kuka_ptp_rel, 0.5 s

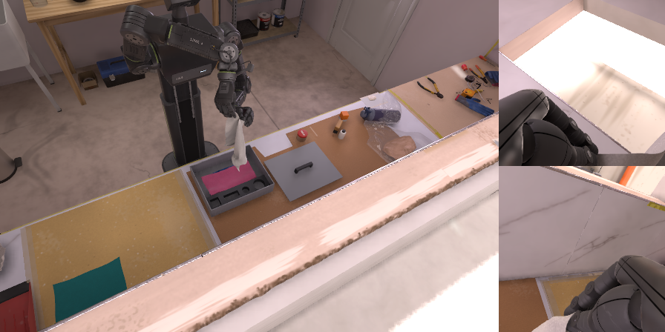R joints 147 4 -127 91 104 -75 125, 542 -16 474, 26 15 -95, 66 -75 7, 0, tips 13 37 105, 20 43 106, 4 40 106, -11 38 102, -23 40 92. L joints 1 17 -36 124 88 41 -17, 478 73 340, 78 -57 27, -42 -79 -45, 0, tips 12 -36 105, 17 -41 105, 4 -40 107, -10 -38 102, -23 -40 92. Torso joints 837. Base. Camera 1190 -386 1248, -46 33 -83, 50 86 7

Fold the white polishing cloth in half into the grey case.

R: PTP_REL {A1 -1.29, A2 4.55, A3 0.17, A4 3.58, A5 -3.47, A6 4.27, A7 -7.88}
L: PTP_REL {A1 4.53, A2 9.43, A3 2.85, A4 6.96, A5 36.76, A6 -1.52, A7 -19.37}
L: GRIP(0.1)
